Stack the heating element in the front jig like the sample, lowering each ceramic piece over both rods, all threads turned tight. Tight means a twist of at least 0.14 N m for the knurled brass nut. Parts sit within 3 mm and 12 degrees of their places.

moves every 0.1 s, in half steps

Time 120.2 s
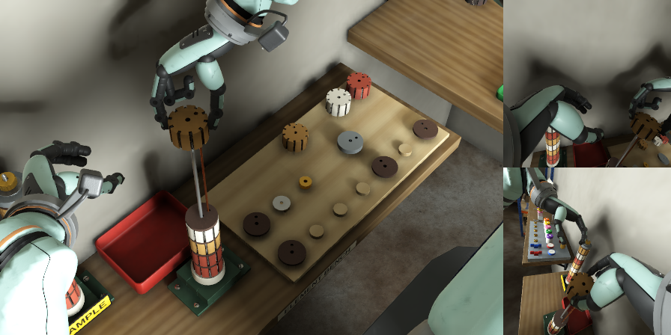C552 R478643380499593464400500501025t513514604i512565605m505538553e565618432 L455641361551557564578500437040t513487604i518435605m504434605e462667264

R504498501500502500500
R506498501502506502500
R506502501502506502500
R504506501
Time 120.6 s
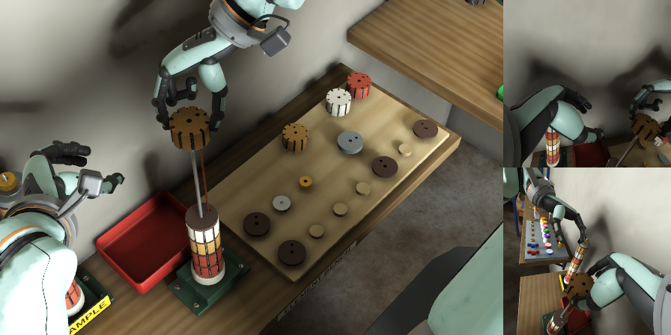C552 R478644380497593464400499504025t513514604i512565605m505538553e565618432 L455641361551557564578500437040t513487604i518435605m504434605e462667264

R504506501
R504508501
R502508500
hold
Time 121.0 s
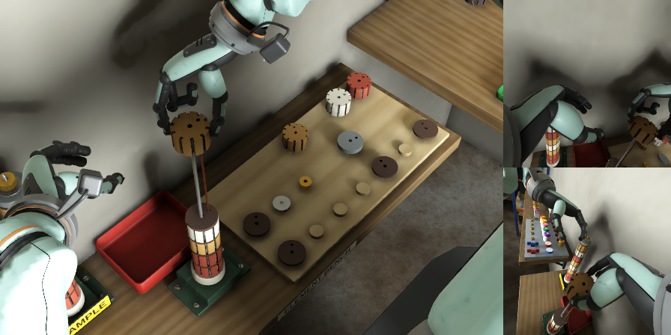C552 R478646380498593464400499505025t513514604i512565605m505538553e566620432 L455641361551557564578500437040t513487604i518435605m504434605e462667264

hold
R504498501
R504510501
R502524500
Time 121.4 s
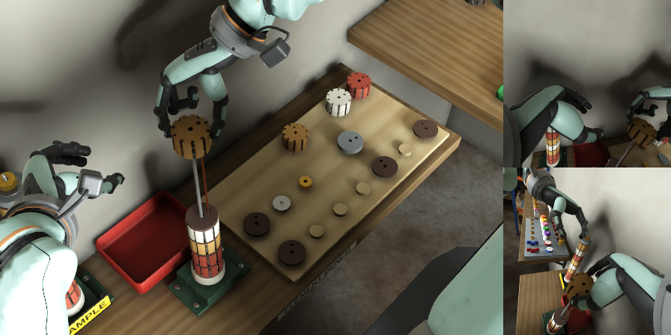C552 R478648380497593464400499505025t513514604i512565605m505538553e566621432 L455641361551557564578500437040t513487604i518435605m504434605e462667264

R502530498
R504536499
R504560499
R502586500
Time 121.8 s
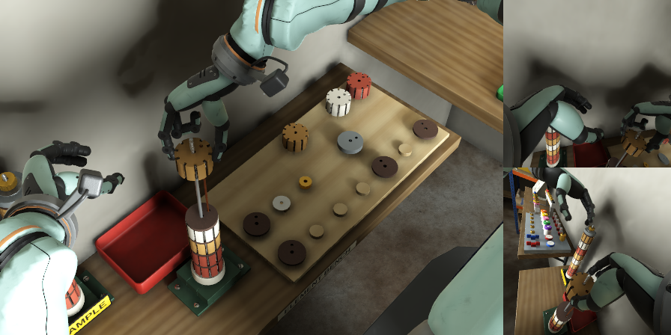C552 R478658380498593464400499505025t513514604i512565605m505538553e567628432 L455641361551557564578500437040t513487604i518435605m504434605e462667264

R502596500
R504596501
R504582501
R504566501
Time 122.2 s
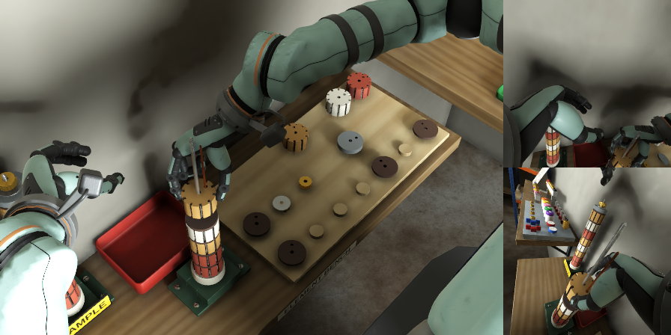C552 R478681380498593464400499504025t513514604i512565605m505538553e569641429 L455641361551557564578500437040t513487604i518435605m504434605e462667264

R502542498
R502522498
R504508501
hold
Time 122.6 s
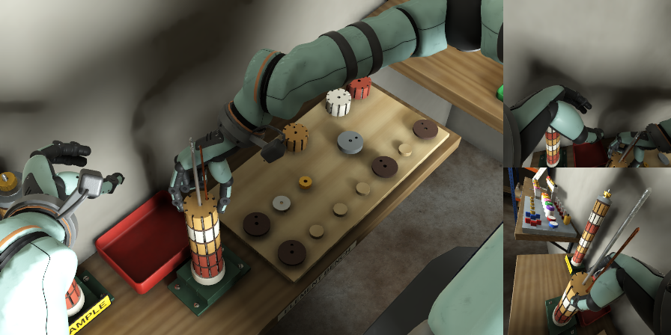C552 R478686380497593464400499504025t513514604i512565605m505538553e569645428 L455641361551557564578500437040t513487604i518435605m504434605e462667264

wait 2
R502498500t501509499i501491499
Rt500501500i500500501
Rt500499500i500501500
R502498502t500498500i500501500
R503496523t500498500i500501499
R508500545t500497500i500502500
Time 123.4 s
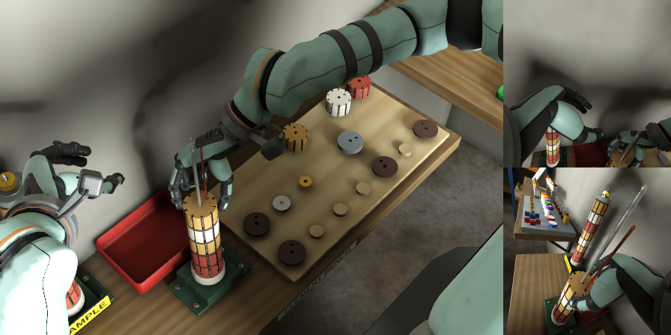C552 R478686382498593464400499505029t513511604i513568606m505538553e570645429 L455641361551557564578500437040t513487604i518435605m504434605e462667264

R523516557494500499500t500496500i500504500m500499503
R541536558488502500500i500503500m500500505
R560556538484502502500m500500505
R572572517480500501500m500500505
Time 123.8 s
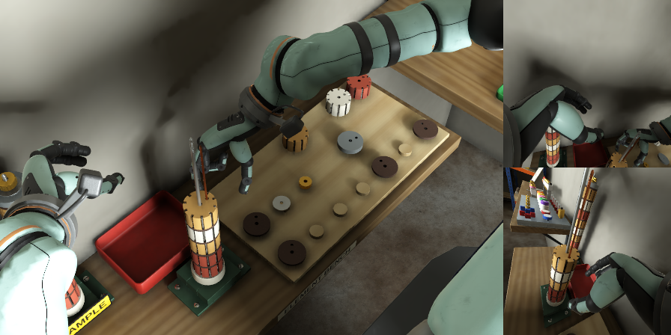C552 R486694393497590457400499505034t513508605i512571605m505538557e582649431 L455641361551557564578500437040t513487604i518435605m504434605e462667264

R576578508480500501500m500499504
R576580506480502501500m500499504e575554481
R574578506478502501500e570552475
R570572505480502499500e560544473
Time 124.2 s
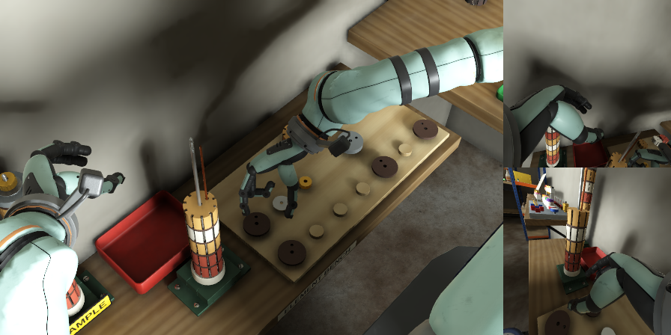C552 R503712394496582442400499506034t513507604i512571605m505536562e599661428 L455641361551557564578500437040t513487604i518435605m504434605e462667264

R554554505486500500500
R534534502490500501500
R516516500
hold
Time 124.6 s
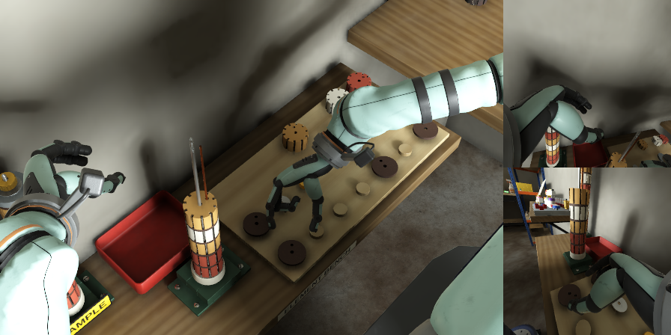C552 R511721395495576436400500507034t513507604i512571605m505536562e606666424 L455641362551557564578500437040t513487604i518435605m504434605e462667264

hold
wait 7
R500498498
hold
hold
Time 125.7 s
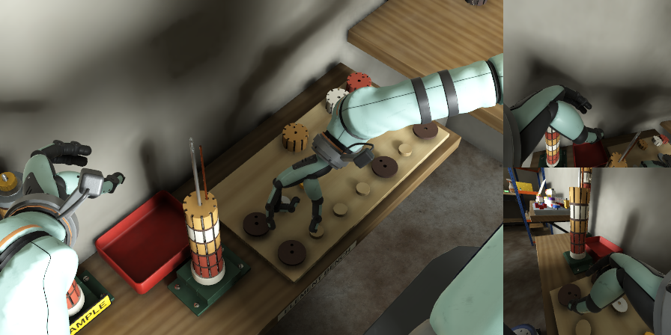C552 R511721395495577436400500507034t513507604i512571605m505536562e606666424 L455641362551557564578500437040t513487604i518435605m504434605e462667264

R500504488
R499512476
R500524472
R499534474
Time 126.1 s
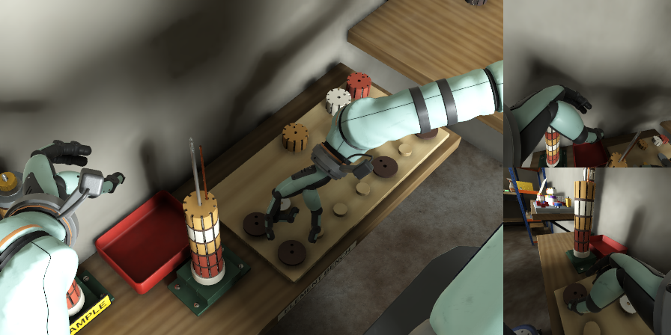C552 R510725391495577436400500507034t513507604i512571605m505536562e605668422 L455641362551557564578500437040t513487604i518435605m504434605e462667264

R500530484
R501522496
R502510500
hold
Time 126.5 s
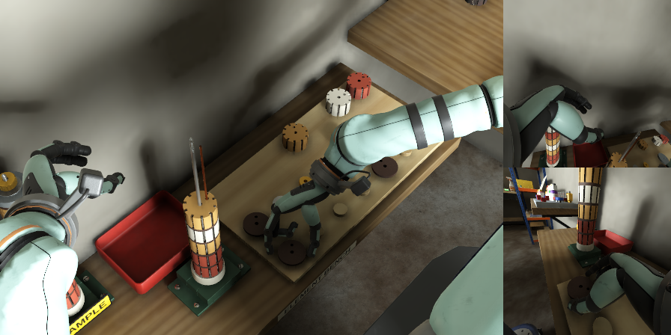C552 R510730389495577436400500507034t513507604i512571605m505536562e604672419 L455641361551557564578500437040t513487604i518435605m504434605e462667264

hold
hold
Rt499506500i500495500
Rt499511500i500489500
Rt500505500i501496500
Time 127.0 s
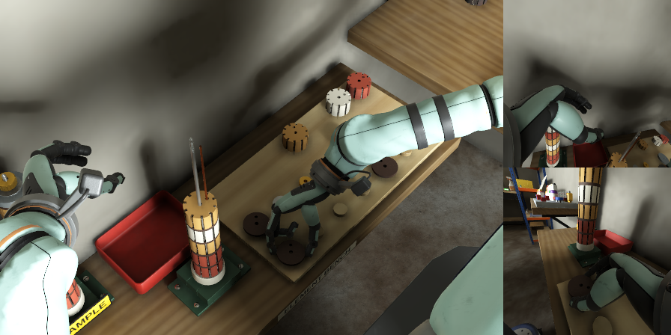C552 R510730389495577436400500507026t512513605i512566606m505536562e604672419 L455641361551557564578500437040t513487604i518435605m504434605e462667264

Rt500499500i500499500
Rt501504499i501494499m500500499
Rt501511498i501487498m500500497
Rt501517497i501483497
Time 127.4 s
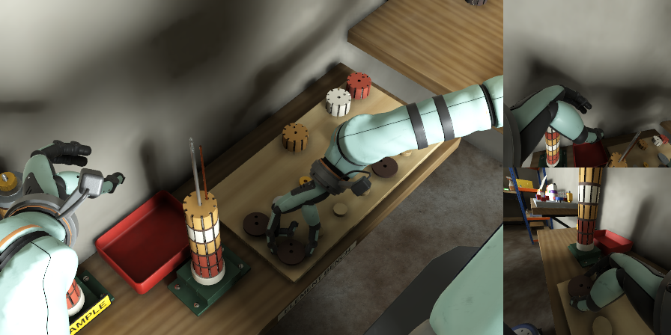C552 R510730389495577436400500507025t513513604i513564605m505537561e604672419 L455641362551557564578500437040t513487604i518435605m504434605e462667264

Rm500500497
R500484498t501518497i502483497m500500497
R500460498
R500434498500506500500m500500497
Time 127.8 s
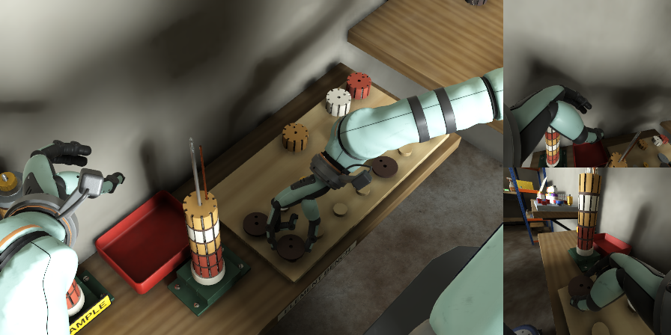C552 R510724389495577436400500508024t513514604i513564605m505537557e604670421 L455641362551557564578500437040t513487604i518435605m504434605e462667264

R498410498500516500500t501517497
R495406495500526500500
R493418493498532500500m500500498
R491426493498534500500
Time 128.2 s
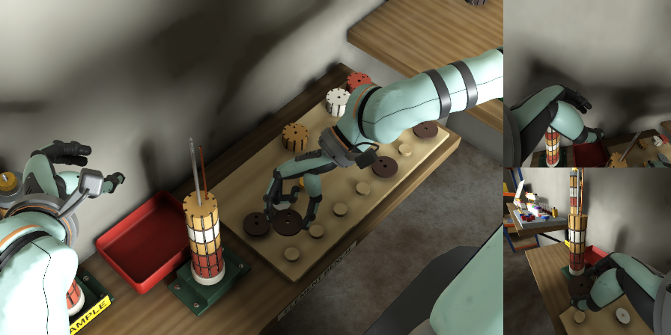C552 R508706388482577439404500528024t513514604i513564605m505537555e609662427 L455641362551557564578500437040t513487604i518435605m504434605e462667264

R489428493498536500500
R489430493500538500500m500501498
R489432494500538502500
R487428494498538502500
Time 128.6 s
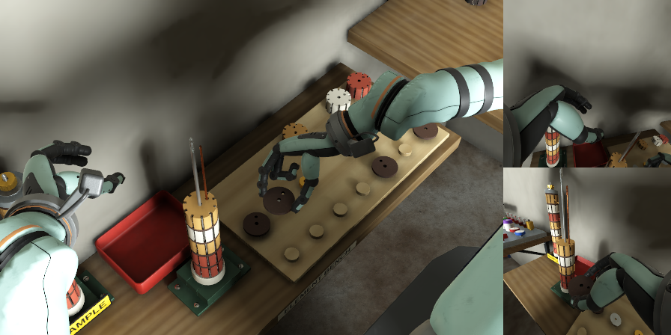C552 R505690387465577446416500554025t513514604i513564605m505538553e610667423 L455641361551557564578500437040t513487604i518435605m504434605e462667264

R485418492500536500500
R483408490500532500500
R481400491500522500500
R481394491500514500500
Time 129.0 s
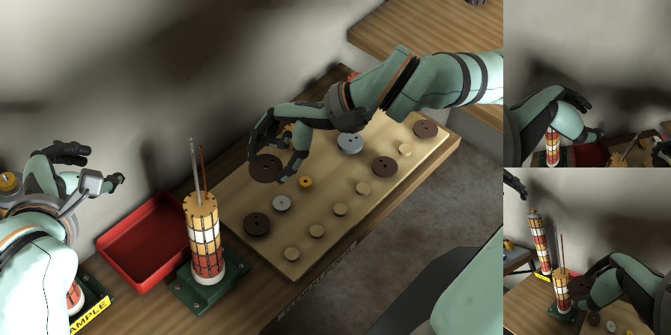C552 R500670386455577455429500570025t513514604i513564605m505538553e599668422 L455641361551557564578500437040t513487604i518435605m504434605e462667264

R481394491500508500500
R475396491500506500500
R467398488500504500500
R450422483500502500500
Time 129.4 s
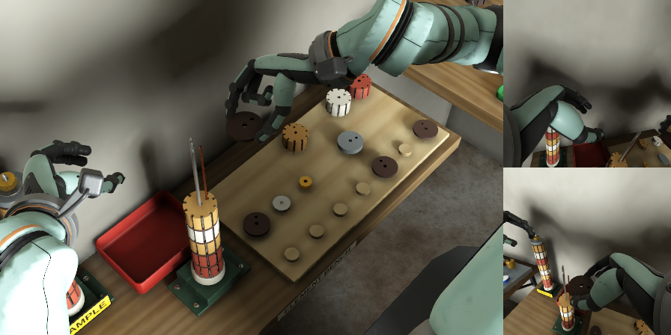C552 R493648384453577456432500573025t513514604i513564605m505538553e580655427 L455641362551557564578500437040t513487604i518435605m504434605e462667264

R426462478500502502500
R428494479
R450512483
R475514493
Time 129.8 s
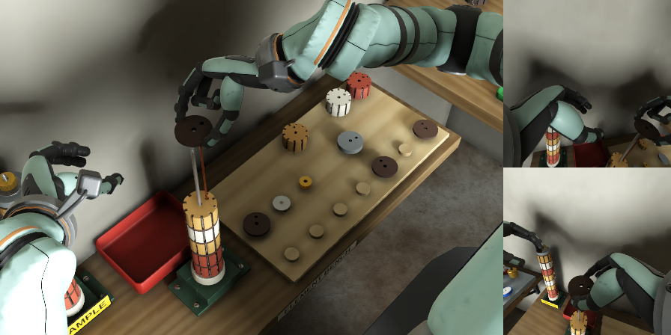C552 R479647380452577457432500574025t513514604i513564605m505538553e566652423 L455641361551557564578500437040t513487604i518435605m504434605e462667264

R494506499
hold
hold
hold
hold
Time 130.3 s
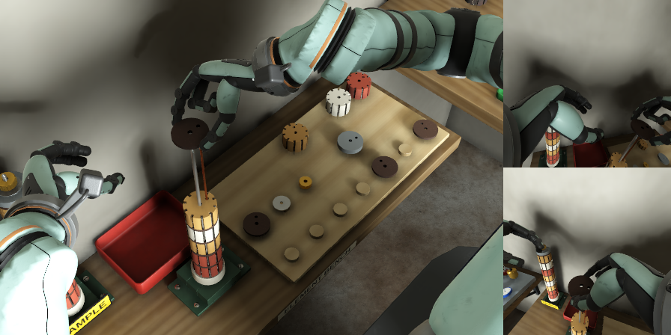C552 R479648380452576457432499574025t513514604i513564605m505538553e566652422 L455641361551557564578500437040t513487604i518435605m504434605e462667264

Rt502517497
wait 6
R504496501
hold
hold
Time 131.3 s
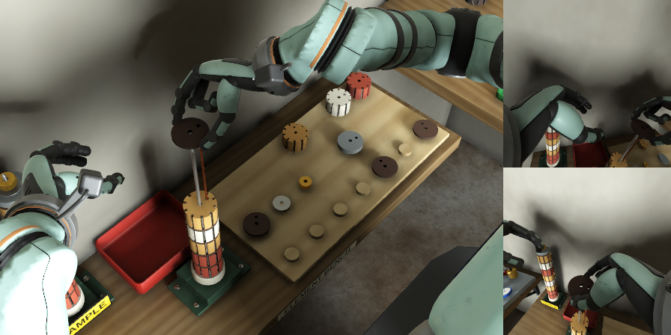C552 R479648380452576457433499574025t513513604i513564605m505538553e566652422 L455641361551557564578500437040t513487604i518435605m504434605e462667264

hold
R502498498500502500500
R502500498502504500500
R504504499
R504506499502502500500
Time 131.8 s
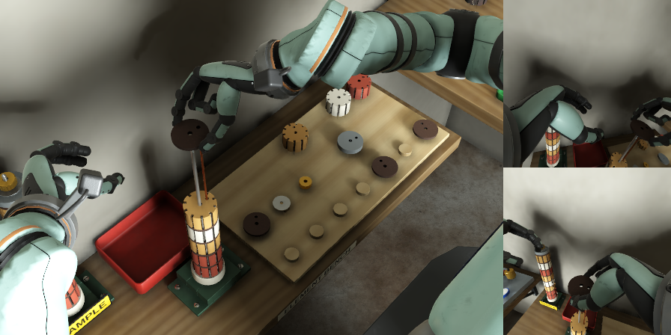C552 R479649380451577458434499575025t513513604i513564605m505538553e566653422 L455641361551557564578500437040t513487604i518435605m504434605e462667264

R502508500
R502508500
R504506501
R504502501
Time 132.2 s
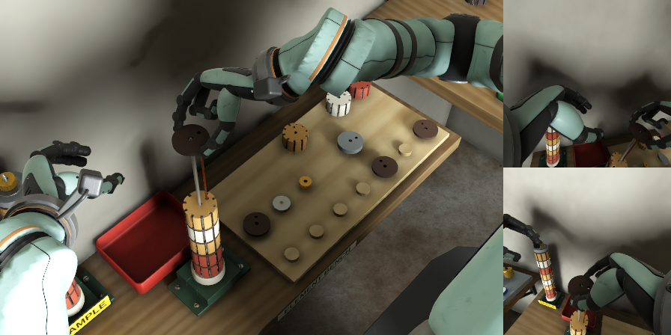C552 R479651380451577459434498575025t513513604i513564605m505538553e566654422 L455641361551557564578500437040t513487604i518435605m504434605e462667264

hold
hold
R502500498
R502510498
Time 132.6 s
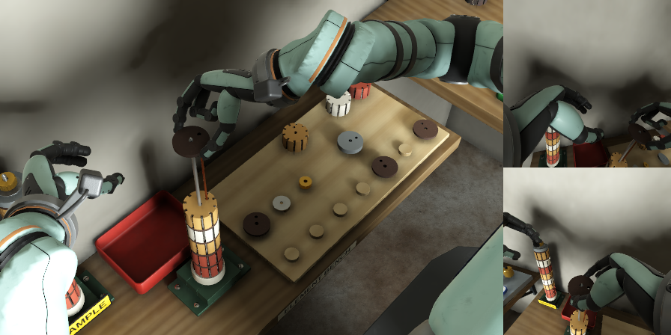C552 R479651380451577459434498575025t513513604i513564605m505538553e566655421 L455641361551557564578500437040t513487604i518435605m504434605e462667264

R504520501
R504524501
R502528500
R502548500
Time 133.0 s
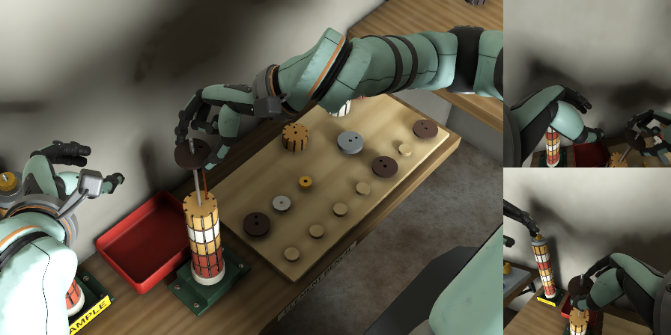C552 R479659380451577459434498575025t513513604i513564605m505538553e569658420 L455641361551557564578500437040t513487604i518435605m504434605e462667264

R504568499
R504580501
R502582500
R502570498
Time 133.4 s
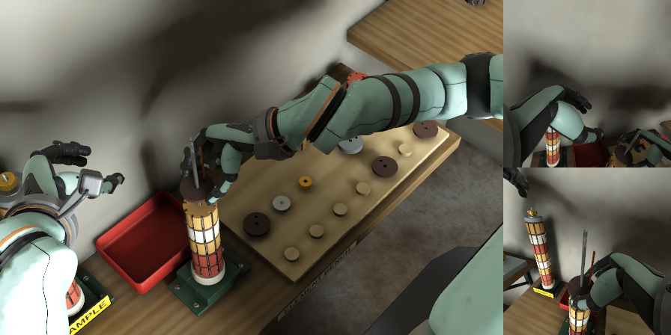C552 R479675380451577459434498575025t513513604i513564605m505538553e576667417 L455641361551557564578500437040t513487604i518435605m504434605e462667264

R504552501
R504532501
R502516500
R502506500
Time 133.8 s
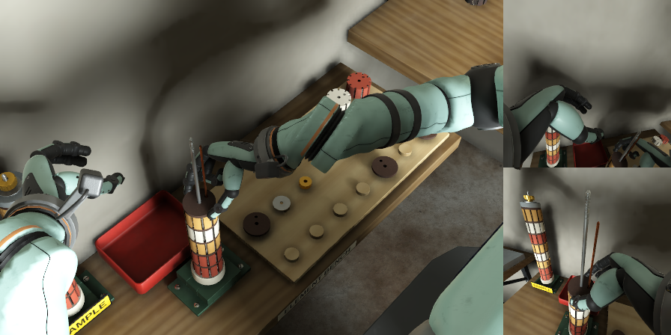C552 R479683380451577459434498575025t513513604i513564605m505538553e579671415 L455641361551557564578500437040t513487604i518435605m504434605e462667264

hold
hold
Rt501513498i501487498
R502500498t500504500i500496500
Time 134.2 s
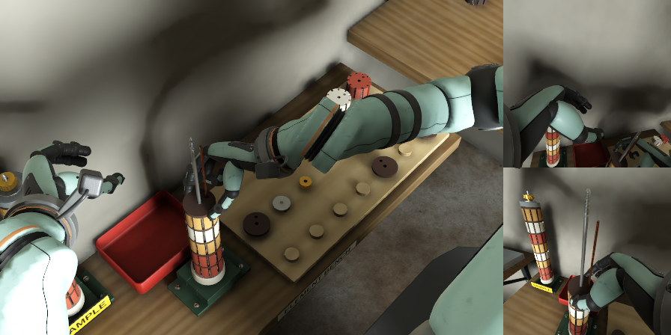C552 R479684380451577459434498575025t514513604i513564605m505538553e579671415 L455641361551557564578500437040t513487604i518435605m504434605e462667264

Rt500499500i500501500
R506498503i500501500
R520496515t500498500i500501500
R538498531t500498500i500502500e541488527
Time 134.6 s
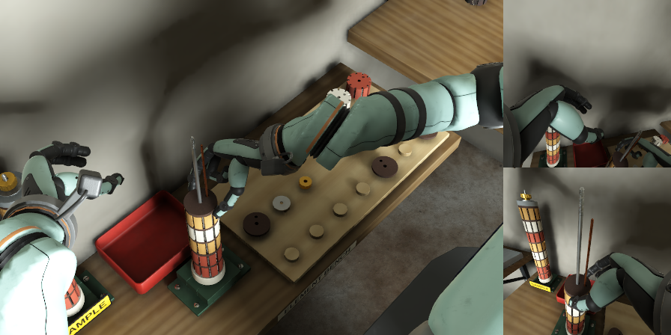C552 R481684382451577459434498575028t514511605i513566606m505538553e581671416 L455641361551557564578500437040t513487604i518435605m504434605e462667264

R554502551500498500500t499495500i500505500m500500502
R564510569502496498500m500499505
R562518579502496498500t499497500m500498506
R558526584502494496500m500499506
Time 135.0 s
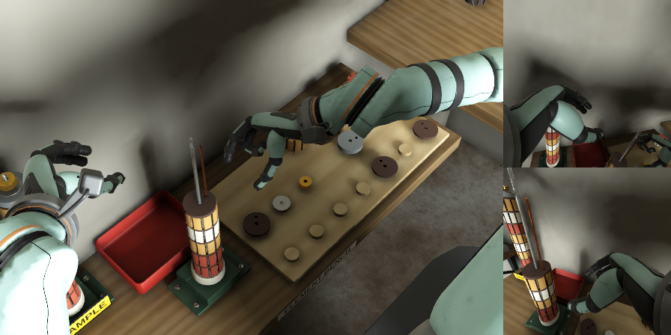C552 R493687396453578459433498574034t513507605i513571606m505536557e598666424 L455641361551557564578500437040t513487604i518435605m504434605e462667264

R555530586505492495500m500500505e574452534
R555530588505494495500e567448531
R555530588504494497500e561448524
R555530586504494497500m500500501
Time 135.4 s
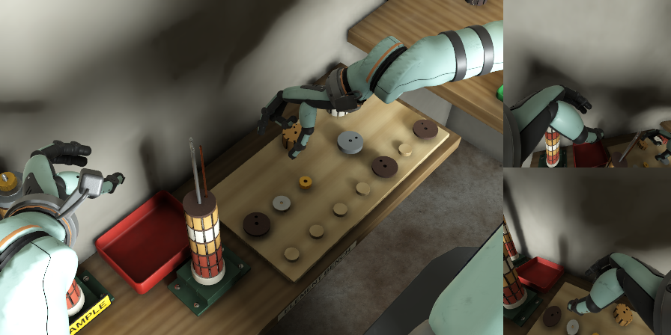C552 R507695418458581459428498570034t513507605i513571606m505536562e614655430 L455641362551557564578500437040t513487604i518435605m504434605e462667264

R554530584504494497500
R554532584505492495500
R555530586505492495500
R554530584502494496500
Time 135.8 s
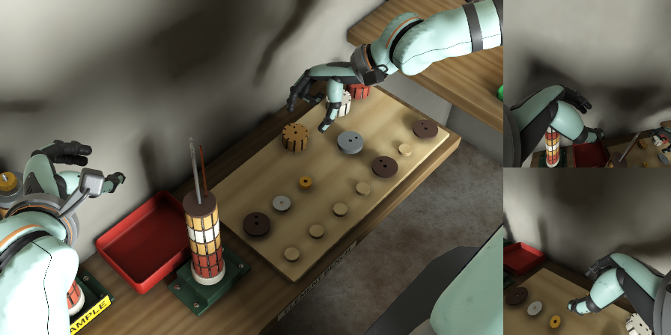C552 R519703437463584459424499565034t513507605i513571606m505536562e622643434 L455641362551557564578500437040t513487604i518435605m504434605e462667264

R554530584504494497500
R555528588507494495500e501476506
R555528588507494495500e511526489
R554530584505492495500
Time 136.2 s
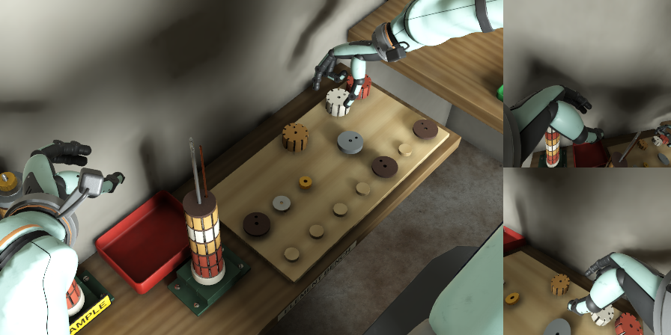C552 R530709455467586461422499563034t513507605i513571606m505536562e624639435 L455641362551557564578500437040t513487604i518435605m504434605e462667264

R554530582504492497500
R554530582504492497500
R552530581504494497500
R549528577504494497500
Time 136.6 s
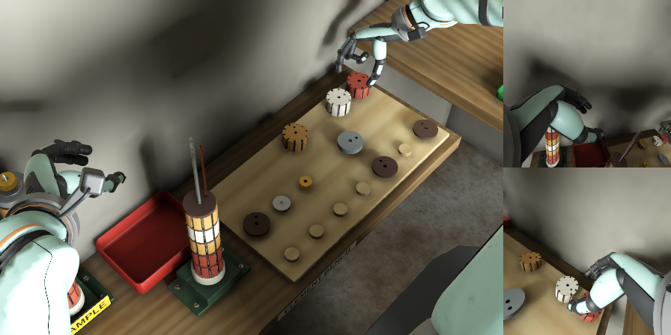C552 R542717474472588461419499558034t513507605i513571606m505536562e621650431 L455641362551557564578500437040t513487604i518435605m504434605e462667264

R537520557504496497500
R524510535504498497500
R512504516
hold
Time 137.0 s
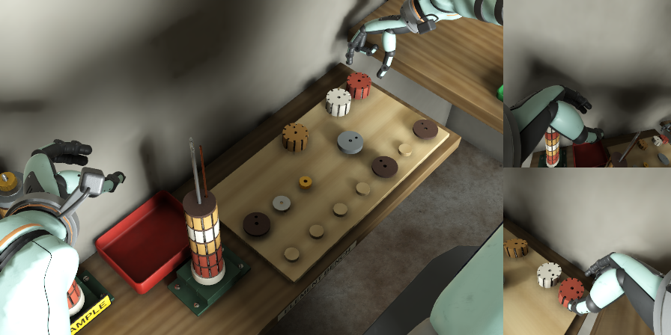C552 R548720483474589462417500556034t513507605i513571606m505536562e614653431 L455641362551557564578500437040t513487604i518435605m504434605e462667264

hold
hold
hold
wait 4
R499494496
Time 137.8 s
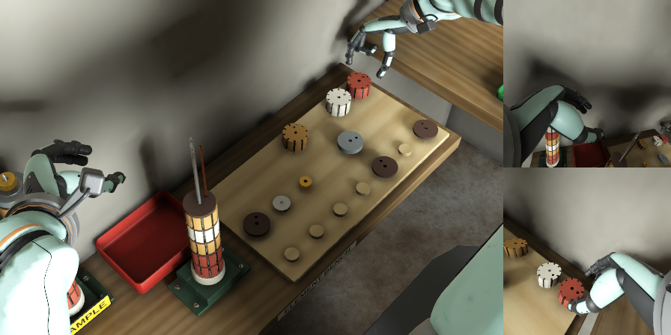C552 R548720483474589463417500556034t513507605i513571606m505536562e614653431 L455641362551557564578500437040t513487604i518435605m504434605e462667264

hold
R501496496
hold
hold
R493512489
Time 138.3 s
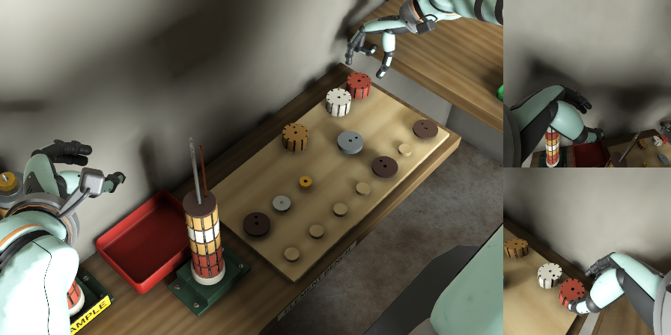C552 R548720483474589463417500556034t513507605i513571606m505536562e615653431 L455641362551557564578500437040t513487604i518435605m504434605e462667264

R486526480
R492530485
R497526492
R501514496
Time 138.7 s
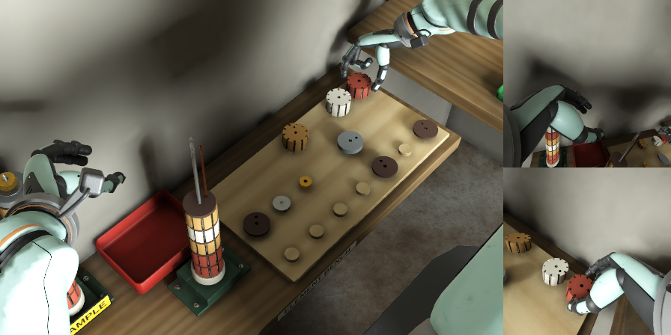C552 R546726480474589463417500556034t513507605i513571606m505536562e612657429 L455641362551557564578500437040t513487604i518435605m504434605e462667264

hold
hold
hold
Rt500505500i500496500
Rt500511500i500490500
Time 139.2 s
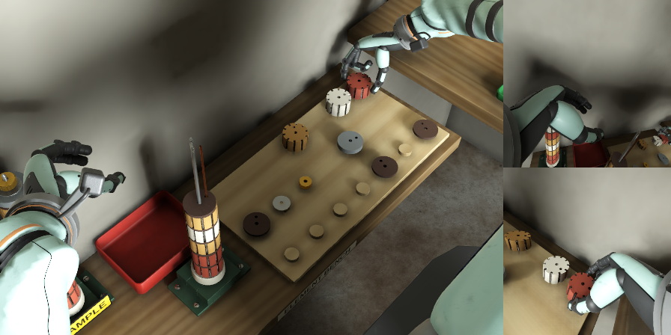C552 R546728480474589463417500556033t513508605i513571606m505536562e611658429 L455641362551557564578500437040t513487604i518435605m504434605e462667264

Rt500504500i500497500
Rt500499500i500499500
R500496498t500504499i500494499
Rt501511499i501487498m500500498
Rt501517497i501483496m500500497
Ri501484497
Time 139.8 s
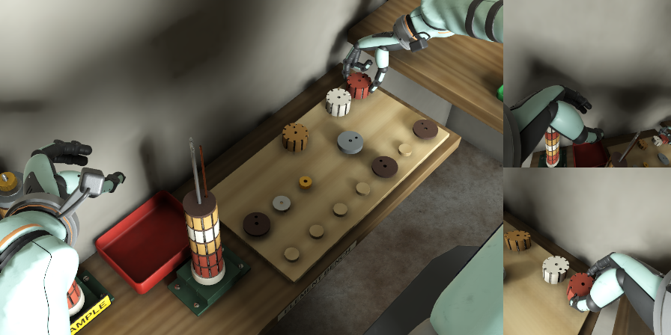C552 R546728480474589463417500556025t513512604i513564605m505536560e611658429 L455641362551557564578500437040t513487604i518435605m504434605e462667264

R500482498t501518497i502483497m500500497
R501458496m500500497e525472513
R492434485
R477418463m500500497
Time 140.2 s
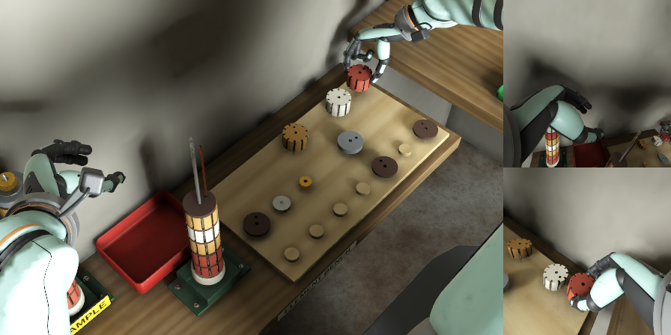C552 R545720479474589463417500556025t512513604i514564605m505536557e617652431 L455641362551557564578500437040t513487604i518435605m504434605e462667264

R465416443
R457422430
R451428425m500500498
R451430425
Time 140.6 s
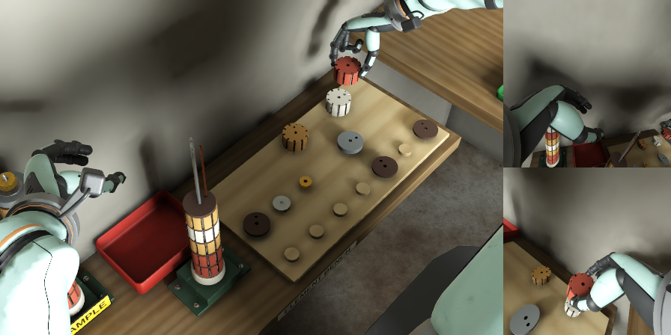C552 R536704465474589463417500557025t512513604i514564605m505536555e625638434 L455641362551557564578500437040t513487604i518435605m504434605e462667264

R451430425
R451430425
R451430425498502502500t502517497i501483496m500501499
R451430425
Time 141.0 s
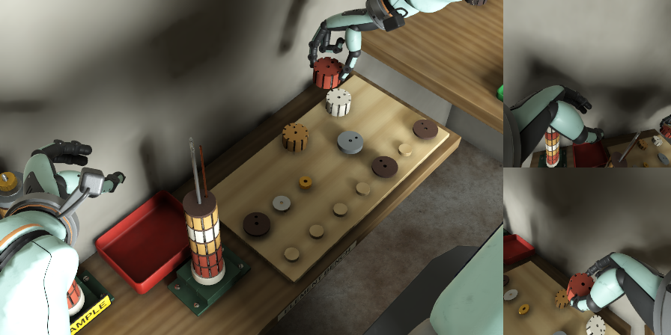C552 R525689449474589463418499557025t512513604i514564605m505537553e624626437 L455641362551557564578500437040t513487604i518435605m504434605e462667264

R453432425
R451430425
R451430425
R453432425500502500500
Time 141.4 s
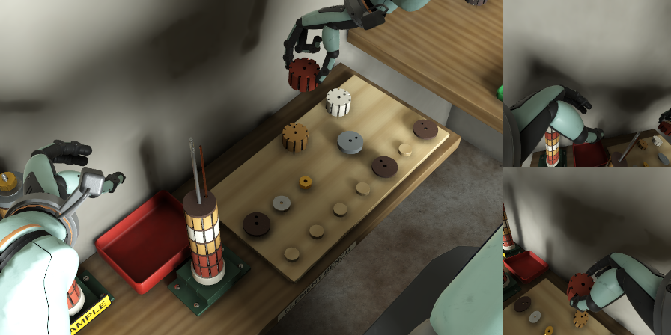C552 R514674433473589463418499557025t513513604i513564605m505537553e618622439 L455641362551557564578500437040t513487604i518435605m504434605e462667264

R453432425
R453432425e440482508
R453432425e436478508
R453432425e431478505
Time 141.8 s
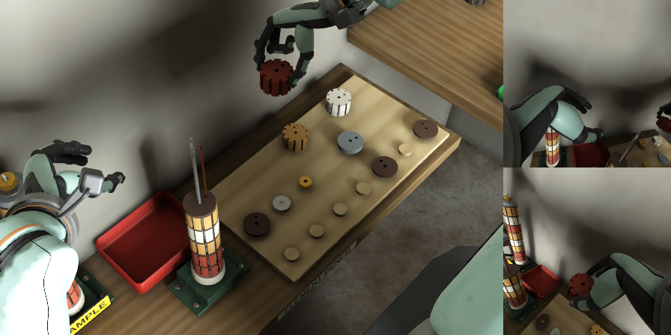C552 R503660417473589464419499558025t513513604i513564605m505537553e605618441 L455641362551557564578500437040t513487604i518435605m504434605e462667264

R453432425
R453432427498502502500
R453436425
R452440421
